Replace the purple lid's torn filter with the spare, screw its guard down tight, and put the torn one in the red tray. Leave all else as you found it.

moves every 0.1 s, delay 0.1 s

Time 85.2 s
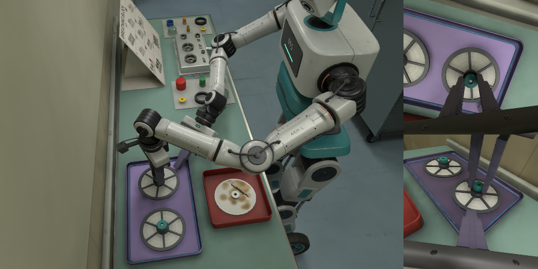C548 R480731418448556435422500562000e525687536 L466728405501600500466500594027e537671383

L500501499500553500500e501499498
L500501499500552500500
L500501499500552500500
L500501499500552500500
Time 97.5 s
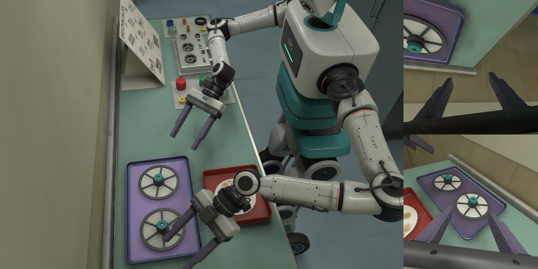C548 R486707426448556435422500562080e521675545 L484707333433562460556508418079e601653341

hold
hold
hold
hold
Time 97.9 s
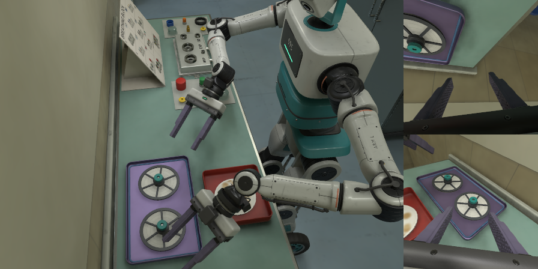C548 R486707426448556435422500562080e521675545 L484707333433562459556508418079e601653341

done
